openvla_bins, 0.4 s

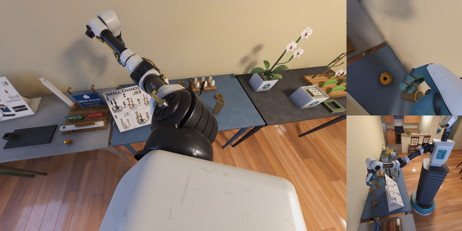R -311 -319 723, 17 75 65, -48 -51 71, 55, tips 15 11 124, 24 79 125, 6 83 125, -10 40 66, -21 39 60. Base. Head -77 57. Camera 1547, 0 -54 -84

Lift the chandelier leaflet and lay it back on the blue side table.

170 180 147 72 172 151 96 128 132 128 128 125 128 128 122 128 128 128 128 128 128 128 128 128 128 128 128
